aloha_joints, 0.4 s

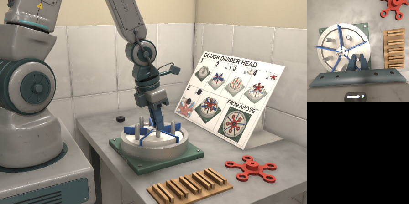R joints -26 18 -18 142 19 8 -7, 419 52 935, 24 -1 -97, -2 -100 0, 13. Torso joints 562. Base. Camera 23 -659 1257, 45 84 -30, 88 -47 0
[-0.454, 0.309, -0.306, 2.472, 0.327, 0.142, -0.125, 0.12, 0.562, 0.000, 0.000, 0.000]

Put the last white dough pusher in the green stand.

[-0.352, 0.368, -0.197, 2.479, 0.364, 0.067, -0.164, 0.00, 0.562, 0.000, 0.000, 0.000]
